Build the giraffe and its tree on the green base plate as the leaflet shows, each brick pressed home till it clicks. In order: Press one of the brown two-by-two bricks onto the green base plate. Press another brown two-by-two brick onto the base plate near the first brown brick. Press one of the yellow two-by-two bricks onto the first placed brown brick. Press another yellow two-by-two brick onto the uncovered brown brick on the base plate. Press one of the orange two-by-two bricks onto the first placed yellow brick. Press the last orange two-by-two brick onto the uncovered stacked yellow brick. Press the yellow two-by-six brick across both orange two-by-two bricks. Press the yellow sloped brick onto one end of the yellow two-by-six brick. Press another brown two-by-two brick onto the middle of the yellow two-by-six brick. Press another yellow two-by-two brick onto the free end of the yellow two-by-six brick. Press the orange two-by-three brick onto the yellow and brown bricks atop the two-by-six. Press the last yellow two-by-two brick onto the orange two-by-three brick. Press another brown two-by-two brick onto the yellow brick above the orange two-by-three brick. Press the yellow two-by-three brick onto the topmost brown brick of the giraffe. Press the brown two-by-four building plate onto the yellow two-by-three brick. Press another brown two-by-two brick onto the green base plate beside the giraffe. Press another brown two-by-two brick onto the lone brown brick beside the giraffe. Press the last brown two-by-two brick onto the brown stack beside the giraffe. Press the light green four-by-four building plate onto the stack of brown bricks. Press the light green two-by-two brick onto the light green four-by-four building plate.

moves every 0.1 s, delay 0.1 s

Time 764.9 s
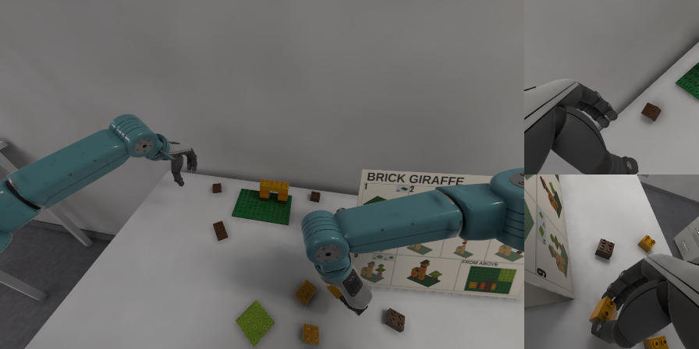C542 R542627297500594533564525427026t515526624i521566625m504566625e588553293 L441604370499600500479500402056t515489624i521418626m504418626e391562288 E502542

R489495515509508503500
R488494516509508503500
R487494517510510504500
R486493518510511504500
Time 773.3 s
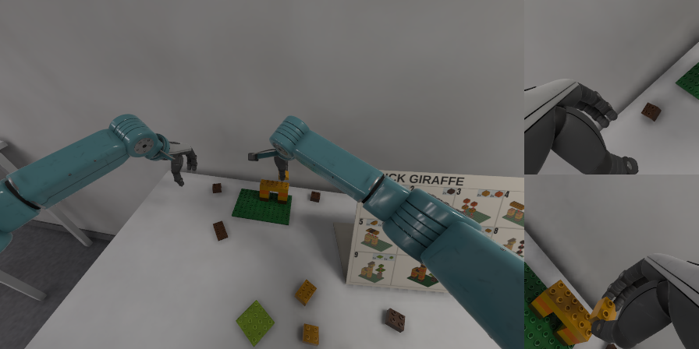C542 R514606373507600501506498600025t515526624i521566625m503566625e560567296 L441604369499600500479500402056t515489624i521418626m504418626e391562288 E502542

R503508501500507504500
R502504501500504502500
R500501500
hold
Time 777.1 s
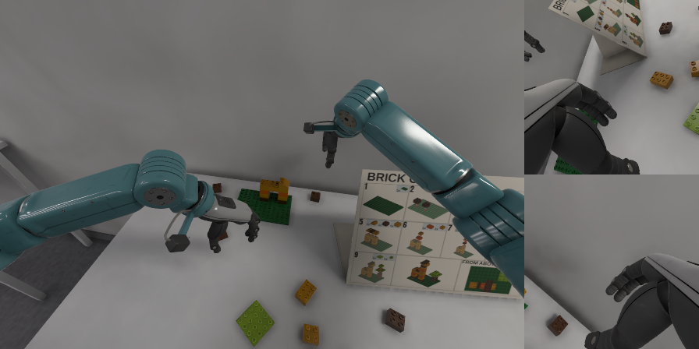C542 R547584367503600503518497598056t515511624i521582626m504582625e587563291 L484603310494599491409490459061t515492624i521415626m504415626e395566290 E502542

R540479493 L533505468496517499500
R531487495 L533506469496517499500
R517494497 L534508470497516499500
L534509470497516499500
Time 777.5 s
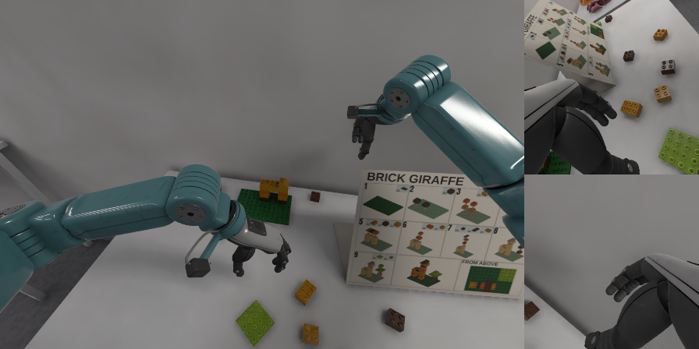C542 R563575364503600502518497598056t515511624i521582626m504582625e598558286 L498605296492599488402490483061t515492624i521415626m504415626e407570295 E502542

R500500500 L534510470496517498500
L534510471496517498500
L535512472496516498500
L536513473496516498500
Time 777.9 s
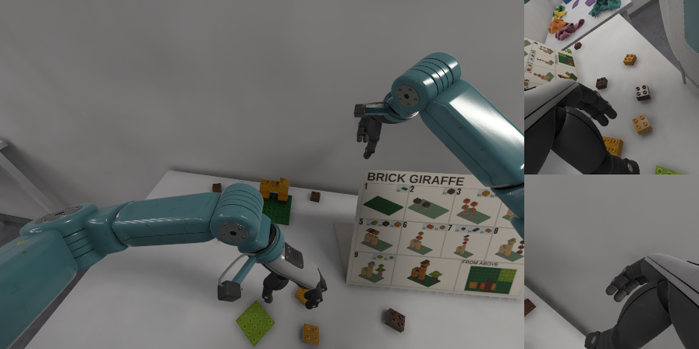C542 R565575364503600502518497598056t515511624i521582626m504582625e599558286 L510608285491598485400491505061t515492624i521415626m504415626e423574298 E502542

L536515475496516498500
L535517476497516498500
L535519477497516497500
L534520479496516497500e539502494
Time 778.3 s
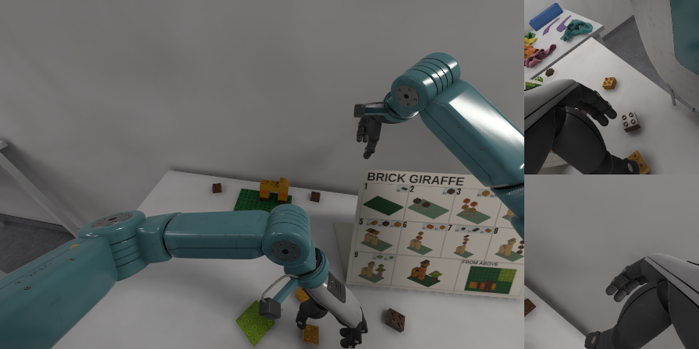C542 R565575364503600502518497598056t515511624i521582626m504582625e599558286 L527615272488598482405495531061t515492624i521415626m504415626e440578296 E502542

L528519484497513498500e533495497
L521515490498510498500e525496496
L512509495
hold
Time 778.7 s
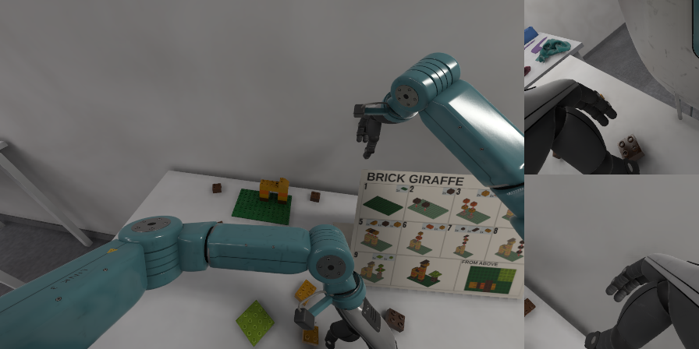C542 R565575364503600502518497598056t515511624i521582626m504582625e599558286 L538622265487597480412499548061t515492624i521415626m504415626e454578294 E502542

hold
hold
L500517500t500493500i500505500m500506500
L500533500t500488500i500511500m500511500
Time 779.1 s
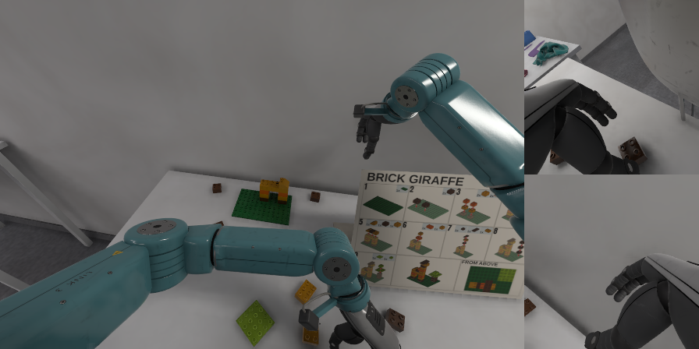C542 R565575364503600502518497598056t515511624i521582626m504582625e599558286 L540624264488597479414500551061t515492624i521415626m504415626e455579294 E502542

L499533499t500487500i500511500m500512500
L499521500t500489500i500512500m500513500
L500510500t500490500i500513500m500513500
Lt500491500i500512500m500511500
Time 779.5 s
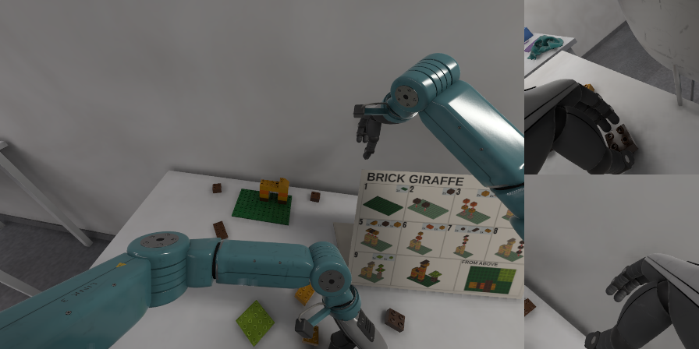C542 R565575364503600502518497598056t515511624i521582626m504582625e599558286 L540636264488597479414500551036t515479624i521427626m504428626e455584290 E502542

Lt500497500i500507499m500501499
Lt501489497i499507497m500504497
Lt502476492i499514494m501508496
Lt503466487i499521492m501512496
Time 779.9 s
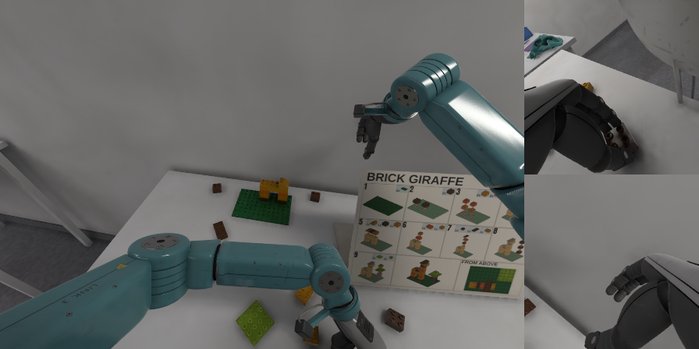C542 R565575364503600502518497598056t515511624i521582626m504582625e599558286 L540636264488597479414500550027t515477625i521434626m504434625e455584290 E502542

hold
Li499522492m500513495
Lm500513495
hold
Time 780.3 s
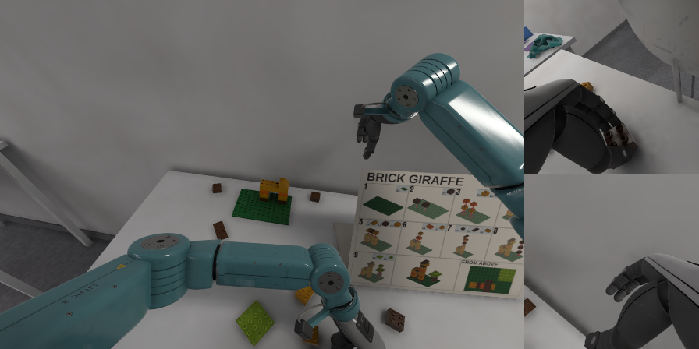C542 R565575364503600502518497598056t515511624i521582626m504582625e599558286 L540636264488597480414500550025t515474624i521434625m504434625e455584290 E502542

hold
L500495500
L500490500
L500483500
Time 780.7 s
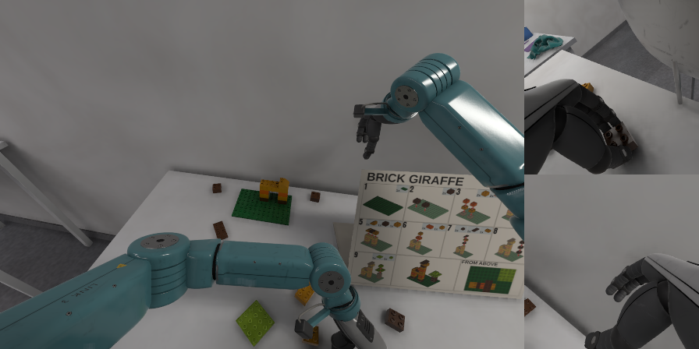C542 R565575364503600502518497598056t515511624i521582626m504582625e599558286 L540635264488597480414500551025t515474624i521434625m504434625e455584290 E502542

L500479502500499500500
L498477509500494500500
L494478517500489500500
L491477526500485500500
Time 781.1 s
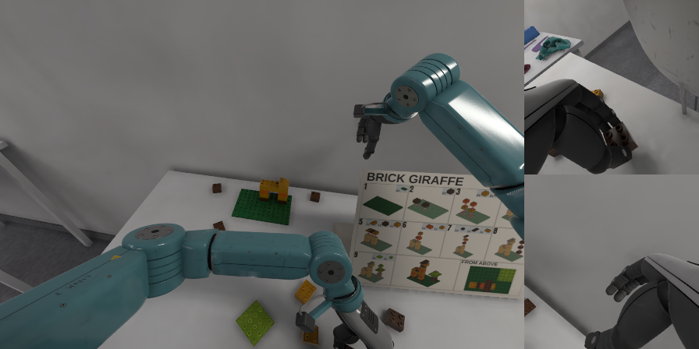C542 R565575364503600502518497598056t515511624i521582626m504582625e599558286 L539627267489597479411500545025t515474624i521434625m504434625e454581293 E502542

L490477532500482500500e477487513
L489478535500480500500
L489480537500480500500
L488482538499481500500
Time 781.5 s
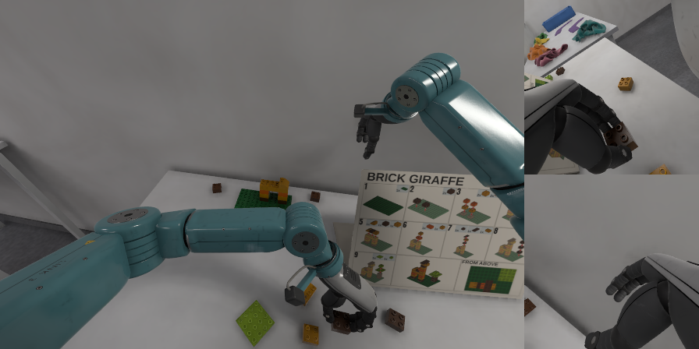C542 R565575364503600502518497598056t515511624i521582626m504582625e599558286 L535617280495597477402500520025t515474624i521434625m504434625e444576297 E502542

L488484539500481500500
L488486539500481500500
L488488539500481500500
L487490540500480500500
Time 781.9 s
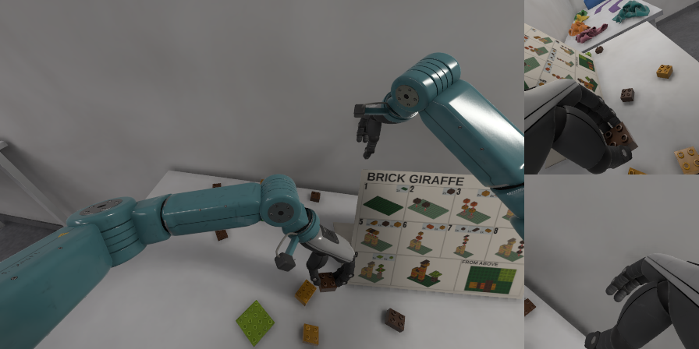C542 R565575364503600502518497598056t515511624i521582626m504582625e599558286 L531611294501597476400500496025t515474624i521434625m504434625e436573300 E502542

L487491540500480500500
L488492541500481500500
L488493541501481500500e490491503
L487495541501481500500
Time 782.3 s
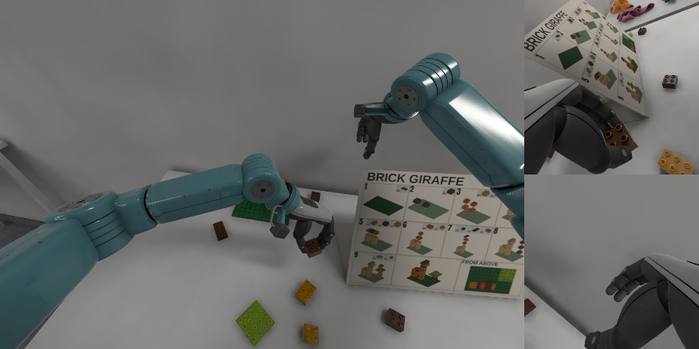C542 R565575364503600502518497598056t515511624i521582626m504582625e599558286 L526606314509597477407500465025t515474624i521434625m504434625e429570301 E502542

L487495541500480500500
L487496541500480500500
L488497541500481500500
L487498540500481501500
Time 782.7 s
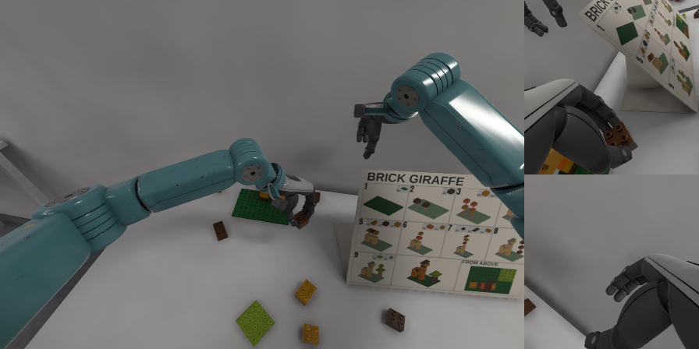C542 R565575364503600502518497598056t515511624i521582626m504582625e599558286 L521605331515597481420500439025t515474624i521434625m504434625e426567301 E502542

L487498540501480500500
L488500541501480500500
L488501541500481500500
L488501540500481500500e509493504
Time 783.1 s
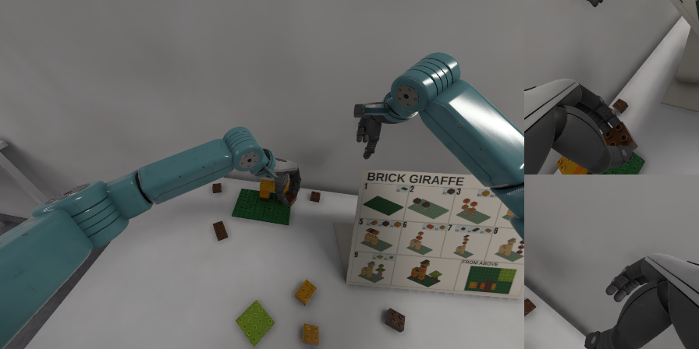C542 R565575364503600502518497598056t515511624i521582626m504582625e599558286 L516604349519597485441500419025t515474624i521434625m504434625e427566302 E502542

L488502540501481500500e510492504
L488503541501480501500
L488505539501481500500
L490505533501484500500
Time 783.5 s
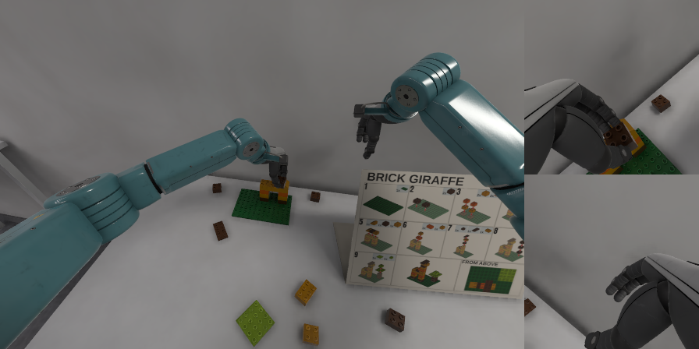C542 R565575364503600502518497598056t515511624i521582626m504582625e599558286 L511605366522597491466499406025t515474624i521434625m504434625e432563304 E502542

L492504525501488500500
L496502513500493500500
hold
hold
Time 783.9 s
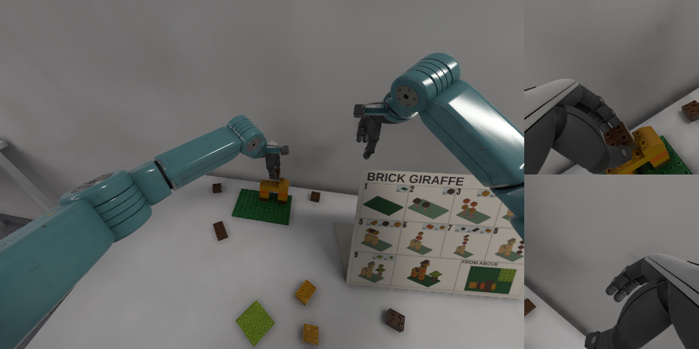C542 R565575364503600502518497598056t515511624i521582626m504582625e599558286 L508607375524597495480499402025t515474624i521434625m504434625e438562304 E502542

hold
L499506500500501502500
L499511500500503502500
L500514500
L500514500500501501500
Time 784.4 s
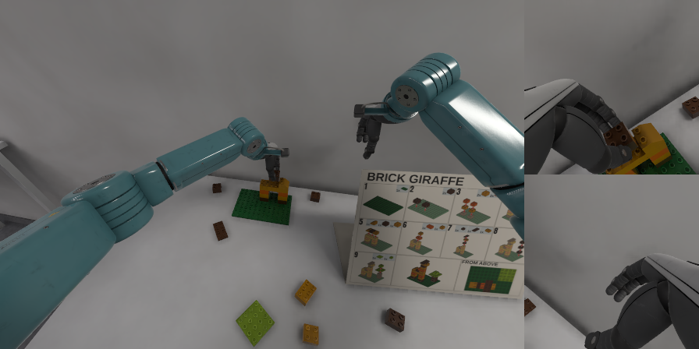C542 R565575364503600502518497598056t515511624i521582626m504582625e599558286 L508609375522597494478499402025t515474624i521434625m504434625e439563304 E502542

L501511500
L502508500
L501506500
L500505500
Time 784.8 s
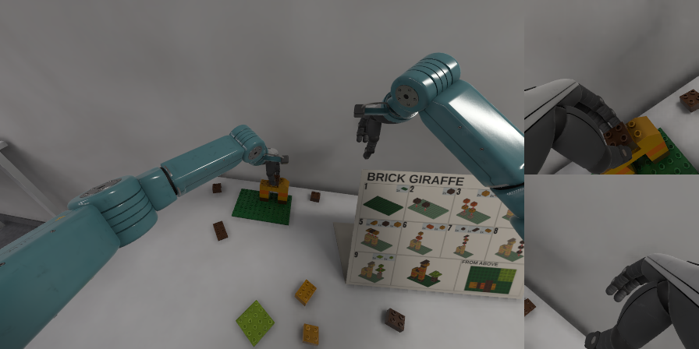C542 R565575364503600502518497598056t515511624i521582626m504582625e599558286 L508614375521598494477499403025t515474624i521434625m504434625e440564303 E502542

L499506500
L499507499
L498510499
L498512499
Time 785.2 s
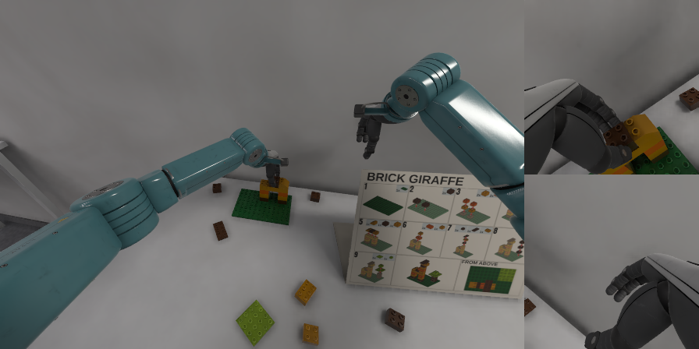C542 R565575364503600502518497598056t515511624i521582626m504582625e599558286 L508615375521598494477499403025t515474624i521434625m504434625e440565303 E502542

L498512499
hold
hold
R512491495499497502500t500498500i500503500m500502500 L499504499t502475492i499517495m500509497
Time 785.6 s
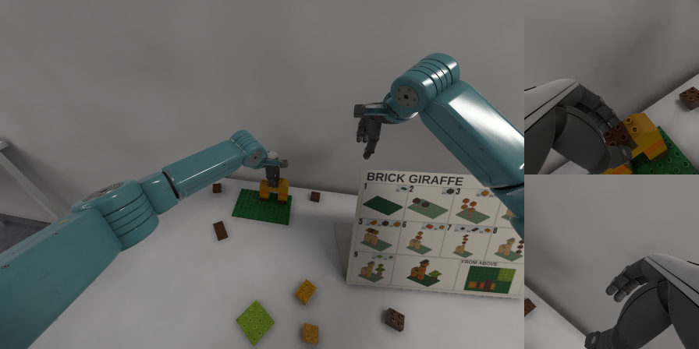C542 R565575364503600502518497598056t515511624i521582626m504582625e599558286 L508616376522598495477500403025t515474624i521434625m504434625e440566303 E502542

R524482487497493504500m500503500 L500500500t501491498i500506499m500503499
R532477476497490505500t500498500 L500499500t500501500i500499500m500499500
R533477466496489506500 L500498500t500501500i500499500m500499500
R531481459496489507500 L500497500t500501500i500498500m500498500
